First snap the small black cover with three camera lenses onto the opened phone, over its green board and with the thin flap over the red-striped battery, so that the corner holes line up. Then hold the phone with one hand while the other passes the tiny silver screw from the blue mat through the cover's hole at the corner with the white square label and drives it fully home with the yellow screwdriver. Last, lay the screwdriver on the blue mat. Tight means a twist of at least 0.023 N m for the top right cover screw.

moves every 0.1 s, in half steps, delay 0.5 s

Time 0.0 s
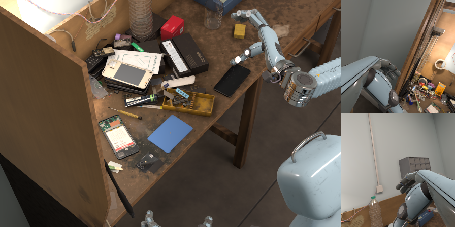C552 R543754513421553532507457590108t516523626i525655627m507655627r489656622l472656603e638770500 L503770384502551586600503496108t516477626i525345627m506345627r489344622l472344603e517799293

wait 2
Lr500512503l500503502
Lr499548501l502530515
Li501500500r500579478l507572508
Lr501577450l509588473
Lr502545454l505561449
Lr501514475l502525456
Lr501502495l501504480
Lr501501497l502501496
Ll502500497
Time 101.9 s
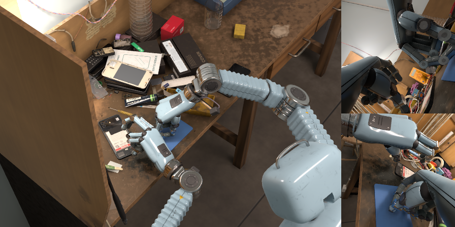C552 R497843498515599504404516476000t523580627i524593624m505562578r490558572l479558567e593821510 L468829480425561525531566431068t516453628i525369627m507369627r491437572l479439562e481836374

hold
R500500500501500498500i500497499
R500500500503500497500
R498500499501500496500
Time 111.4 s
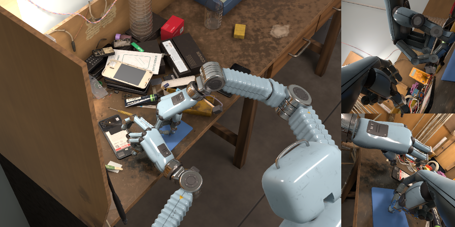C552 R496840498510599503404510476000t524575628i524598625m505562578r490558572l479558567e595821510 L468829480425561525531566431068t516453628i525369627m507369627r491437572l479439562e481836374

Rt500499500
hold
Rt500499500
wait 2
Ri499491497
hold
Ri499491498
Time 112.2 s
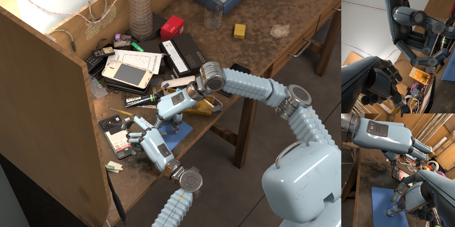C552 R496840498510599503404510476000t523570629i525603627m505562578r490558572l479558567e595821510 L468829480425561525531566431068t516453628i525369627m507369627r491437572l479439562e481836374

Ri500495499
hold
Ri500499500
hold
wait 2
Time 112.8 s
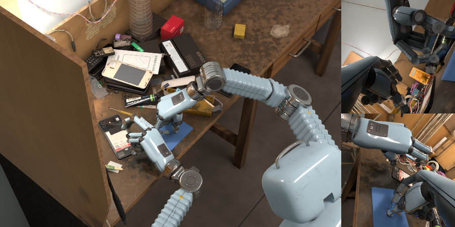C552 R496840498510599503404510476000t523569629i524595625m505562578r490558572l479558567e595821510 L468829480425561525531566431068t516453628i525369627m507369627r491437572l479439562e481836374

Rt499506499
hold
Rt499506499
Rt500508498
Rt501509497
Rt501510497
hold
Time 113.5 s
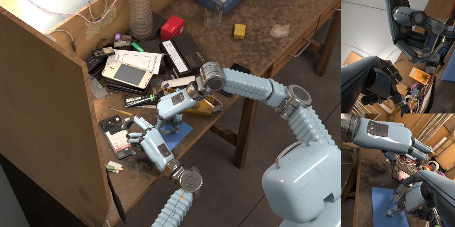C552 R496840498510599503404510476000t523570629i524592625m505562578r490558572l479558567e595821510 L468829480425561525531566431068t516453628i525369627m507369627r491437572l479439562e481836374

Rt500504499
Rt500504498
hold
hold
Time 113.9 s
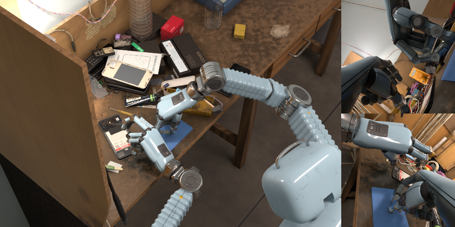C552 R496840498510599503404510476000t523579627i524592625m505562578r490558572l479558567e595821510 L468829480425561525531566431068t516453628i525369627m507369627r491437572l479439562e481836374

Rt500501500
Rt500499500
hold
Rt500501500
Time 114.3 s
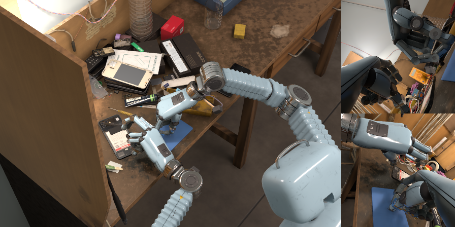C552 R496840498510599503404510476000t523581626i524594625m505562578r490558572l479558567e595821510 L468829480425561525531566431068t516453628i525369627m507369627r491437572l479439562e481836374

Rt500501500
hold
Rt500503499
Rt500502499
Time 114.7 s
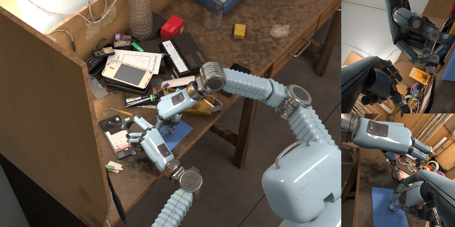C552 R496840498510599503404510476000t523580626i524594625m505562578r490558572l479558567e595821510 L468829480425561525531566431068t516453628i525369627m507369627r491437572l479439562e481836374

Rt500502500
Rt500502499
R500500500
R500502500501500498500t500503499
R501504498501500496500t500499500
R500506497501500493500t500499500
R498506499502500491500t500501500
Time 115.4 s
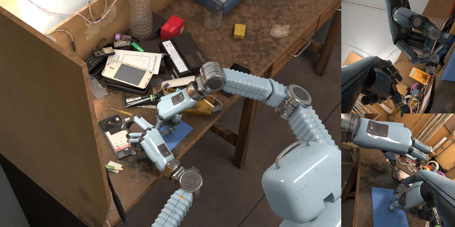C552 R496840498510599503404510476000t523581626i524594625m505562578r490558572l479558567e595821510 L468829480425561525531566431068t516453628i525369627m507369627r491437572l479439562e481836374

R498506499503500493500t500501500
R498504499
R500502500501500498500t500503499
R501502498t500502499
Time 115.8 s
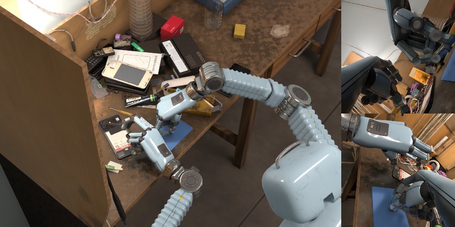C552 R496840498511599503404512476000t523581626i524594625m505562578r490558572l479558567e594821510 L468829481425561525531566431068t516453628i525369627m507369627r491437572l479439562e481836375

R501500498
Rt500502499
hold
Ri499497499
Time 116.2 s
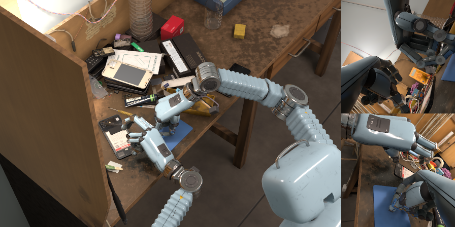C552 R496842498516599505404517476000t523580626i524594625m505562578r490558572l479558567e592820509 L468829480425561525531566431068t516453628i525369627m507369627r491437572l479439562e481836375

hold
hold
Ri500497499
hold
